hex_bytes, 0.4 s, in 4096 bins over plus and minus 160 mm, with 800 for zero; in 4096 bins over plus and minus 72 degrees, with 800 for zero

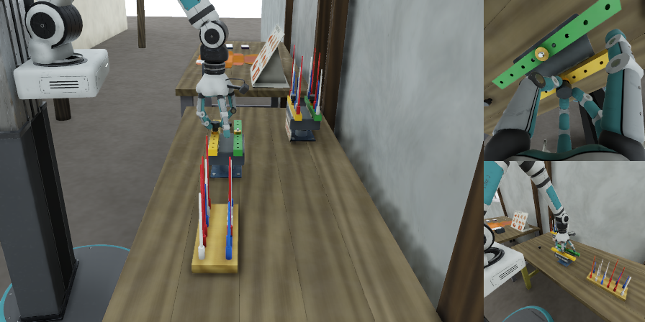R -72 408 1152, 0 100 0, -100 0 -8, 24, tips 0 -20 147, 93 -30 143, 13 15 146, -12 16 146, -94 -30 143. Base. Camera 561, 1 42 91, 100 -2 0

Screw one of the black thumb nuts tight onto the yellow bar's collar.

7F78027FD7FE803559D398007DA80D80080080082C81880E7EF82D810800800800800800800
